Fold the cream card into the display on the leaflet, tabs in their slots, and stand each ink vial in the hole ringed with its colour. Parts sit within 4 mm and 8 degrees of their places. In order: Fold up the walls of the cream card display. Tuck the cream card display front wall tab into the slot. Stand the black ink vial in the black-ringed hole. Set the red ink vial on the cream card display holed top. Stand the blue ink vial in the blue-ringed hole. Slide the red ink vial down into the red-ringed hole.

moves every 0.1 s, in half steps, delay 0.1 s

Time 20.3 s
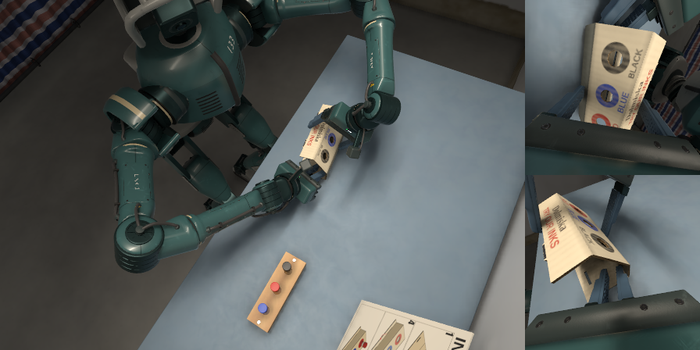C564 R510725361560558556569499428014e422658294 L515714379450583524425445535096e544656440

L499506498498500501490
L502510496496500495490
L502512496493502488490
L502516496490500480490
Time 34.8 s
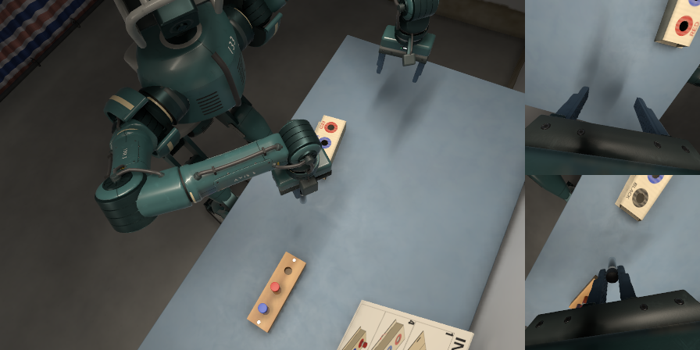C564 R499690335499600500593501537019e430631308 L563695411500600500409500542081e539644482

R531500604e558482544
R531500604e559484548
R530504600e557488552
R524524582
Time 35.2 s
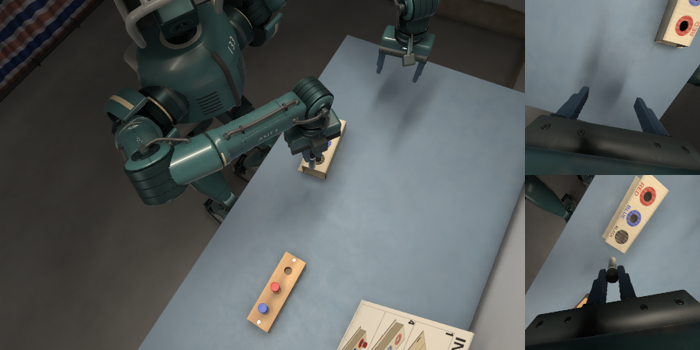C564 R505691357499600499593501537019e442627318 L563695411500600500409500542081e539644482

R516542558
R509546528
R502538509
R500522500
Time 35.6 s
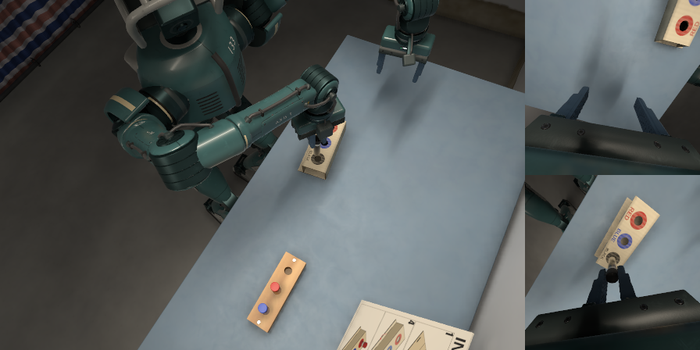C564 R508699365500600500593501537019e449630321 L563695411500600500409500542081e539644482

hold
hold
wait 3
R499498498
hold
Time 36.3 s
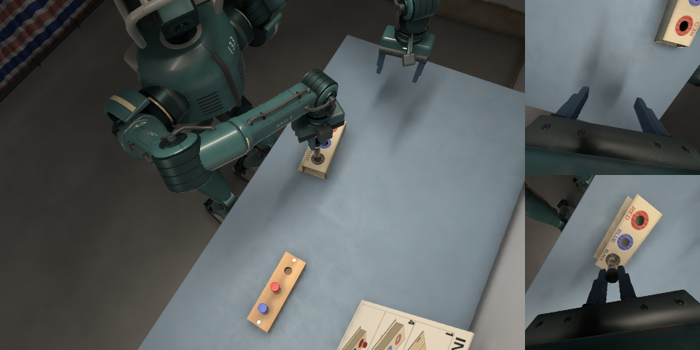C564 R508700365500600500593500537019e449630321 L563695411500600500409500542081e539644482

hold
hold
R502500496
R505502494
R505508494
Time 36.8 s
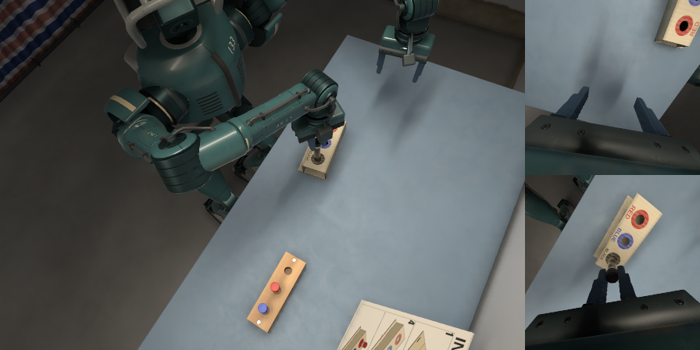C564 R508700364500600500593500537019e449631321 L563695411500600500409500542081e539644482

R503514498
R500516500
R498520501
R500534500e507508500
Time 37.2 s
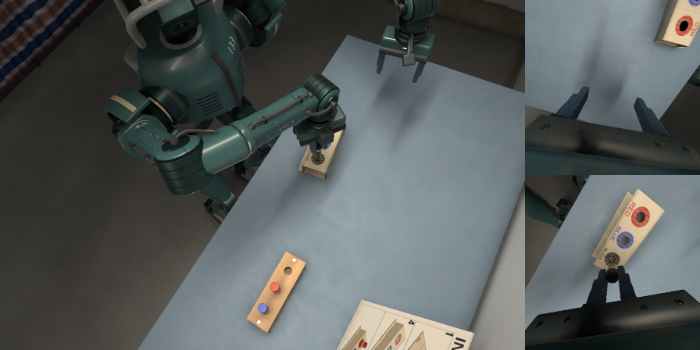C564 R508704364500600500593501537019e450632320 L563695411500600500409500542081e539644482

R500546500e510512500
R500544500
R500532500500500500523
R500518500
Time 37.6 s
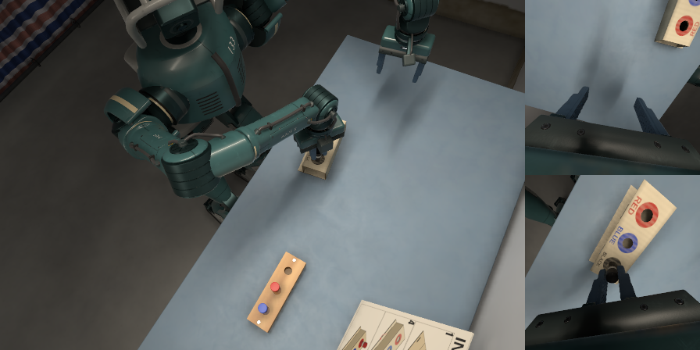C564 R508712364499600500593501537022e452635320 L563695411500600500409500542081e539644482

R500506500
hold
hold
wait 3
R500456497
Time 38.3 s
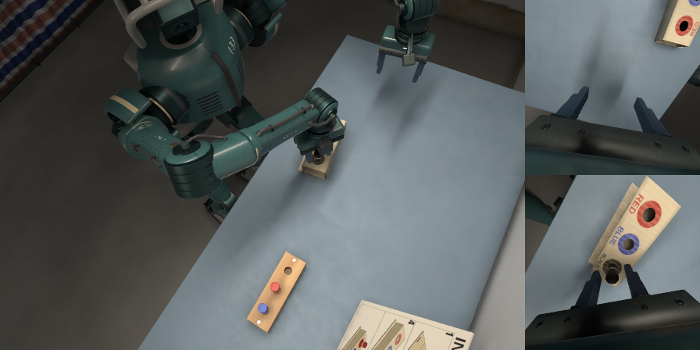C564 R508713364499600500593501537042e452635320 L563695411500600500409500542081e539644482

R497414490
R486418461e455468484
R473450428
R466476405
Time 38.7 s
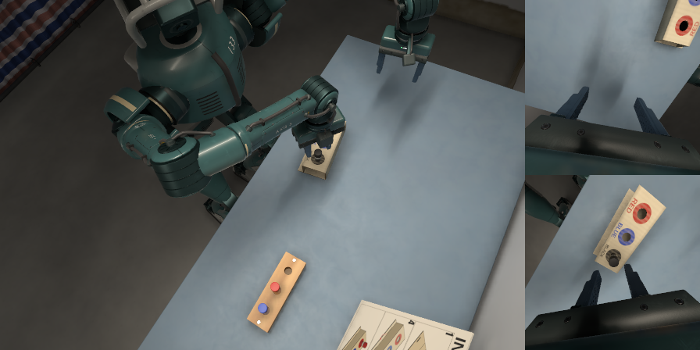C564 R506699358500600500593500537042e443630316 L563695411500600500409500542081e539644482

R464490399
R465496396e435512454
R465498396e436512461
R463498398e438516464
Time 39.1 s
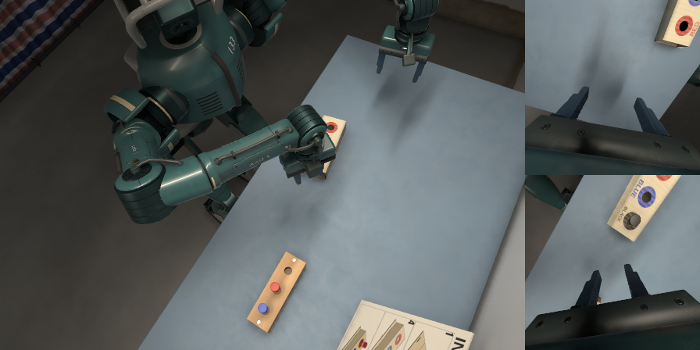C564 R499697337500600500593500537042e429633306 L563695411500600500409500542081e539644482

R465496396e440518467
R465496396e444518472
R465496396e448520477
R463498398e451520482
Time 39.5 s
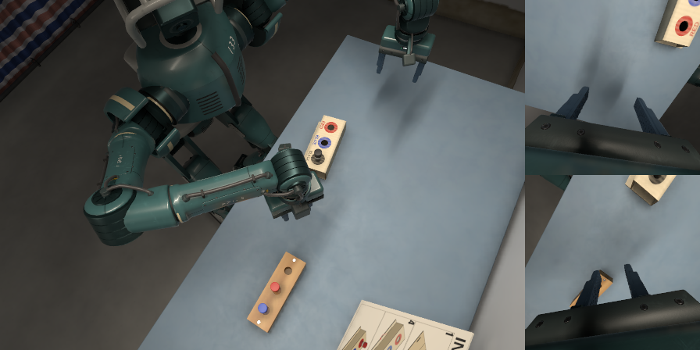C564 R491696315500600500593500537042e416637299 L563695411500600500409500542081e539644482

R464500399
R468506404
R469516408
R470526417
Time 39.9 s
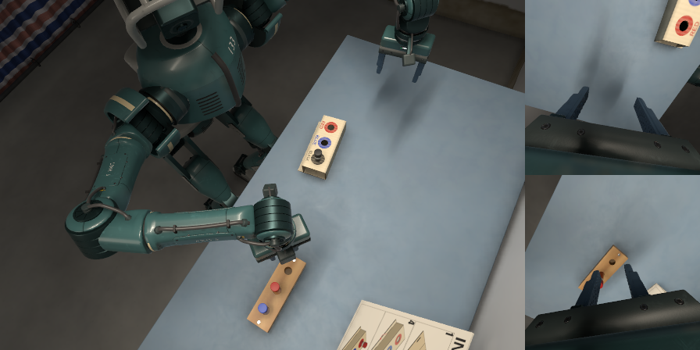C564 R484697293500600501593500537042e408643296 L563695411500600500409500542081e539644482

R474530429e481516492
R485520456
hold
hold
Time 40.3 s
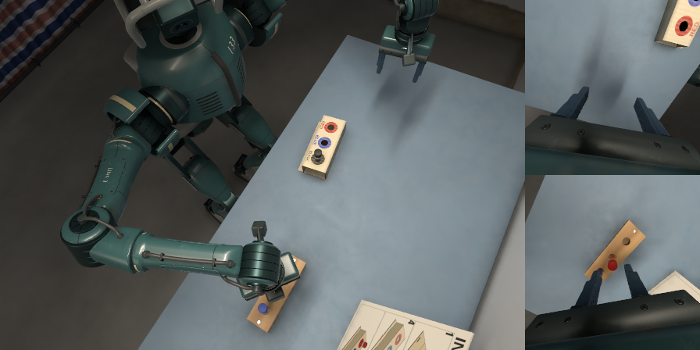C564 R479701281499600501593500537042e405645295 L563695411500600500409500542081e539644482

R501500502
hold
hold
R501500502
hold
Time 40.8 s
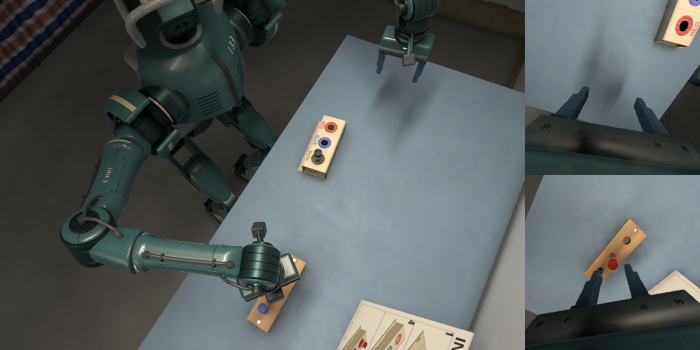C564 R479701281499600500593501537042e406645295 L563695411500600500409500542081e539644482

R501500502
hold
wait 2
R500526500
R502550499
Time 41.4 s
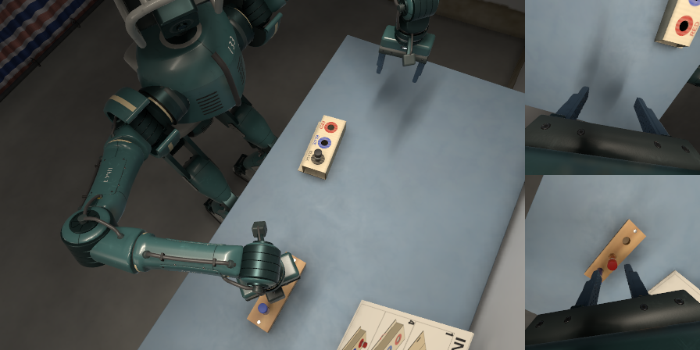C564 R479702281500600500593500537042e406646295 L563695411500600500409500542081e539644482

R499552498
R499538498
R500522500
R500508500
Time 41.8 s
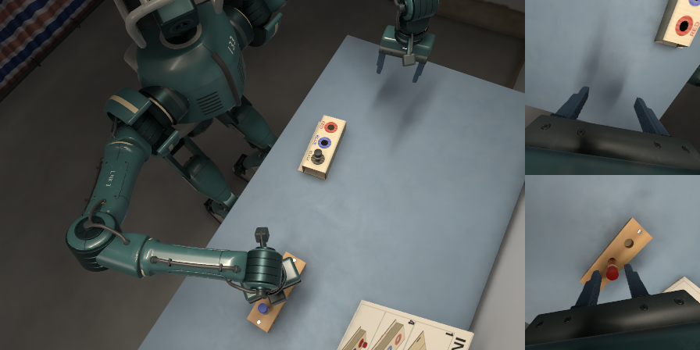C564 R479712281499600500593501537042e406649294 L563695411500600500409500542081e539644482

hold
R500498500500500500471
R500500500
hold
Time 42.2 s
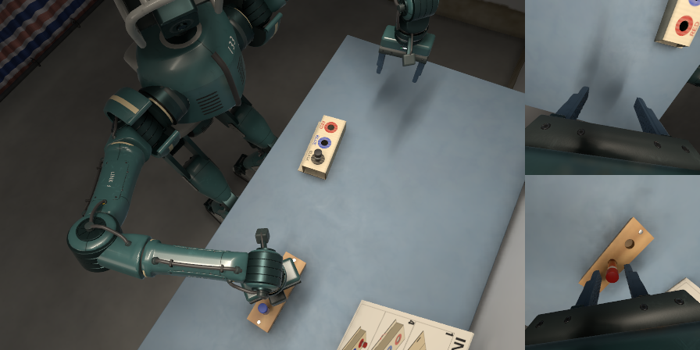C564 R479712281499600500593501537033e406649294 L563695411500600500409500542081e539644482

hold
hold
hold
R500502500500500500492
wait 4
R500474500
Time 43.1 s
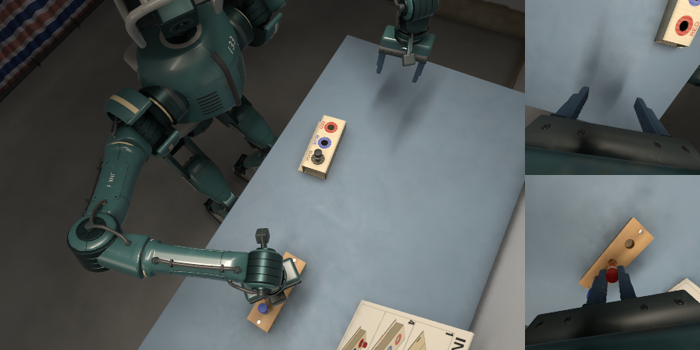C564 R479712281499600500593501537019e406649293 L563695411500600500409500542081e539644482

R501446502
R503416508e501468512
R506406518e505458516
R516424548e515462516
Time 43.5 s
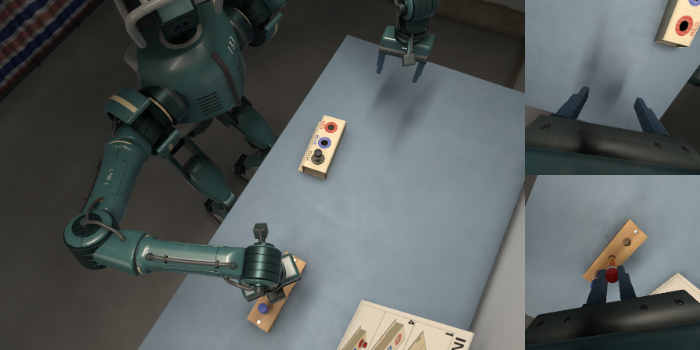C564 R480699282500600500593500537019e406643296 L563695411500600500409500542081e539644482

R529456578e524470515
R536482595e531474514
R538494601e534478515
R538500604e540480517
